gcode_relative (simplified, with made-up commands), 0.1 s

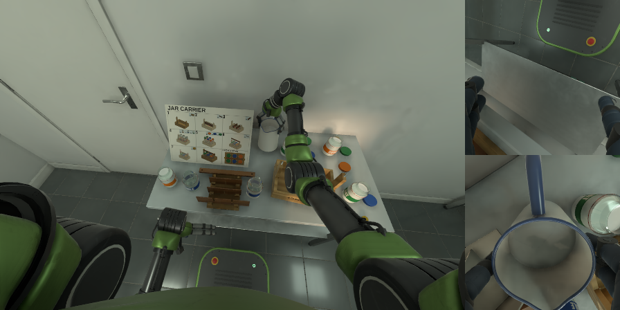R 725 -119 157, -5 -9 -99, -41 -91 10, 87, tips 0 -53 145, 12 52 147, -12 52 147. L 227 167 -11, 8 -47 -88, -15 86 -48, 126, tips 0 75 145, 12 -74 147, -12 -74 147. Base. Head 6 55. Camera 106 8 788, 56 6 -82, 10 -99 0

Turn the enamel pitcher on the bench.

T1 G91 G1 X-1.1 Y2.9 Z1.3 A0.7 B-0.7 C-7.2 S73.1
